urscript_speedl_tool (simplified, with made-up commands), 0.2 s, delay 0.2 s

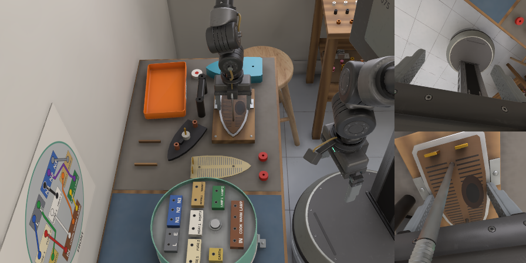R 10 1128 996, 0 100 -1, 100 0 -7, 84. L 225 878 554, 0 100 0, -27 0 96, 110. Base. Camera 1930, -8 78 62, 100 10 0

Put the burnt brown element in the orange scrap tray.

right: speedl(in_tool([-0.001, -0.002, -0.085, 0.00, 0.00, 0.00]), a=5)
right: rq_move(98)
left: speedl(in_tool([0.000, 0.000, 0.000, 0.00, 0.00, 0.00]), a=5)
left: rq_move(0)
set_base([0.000, 0.000, 0.00])
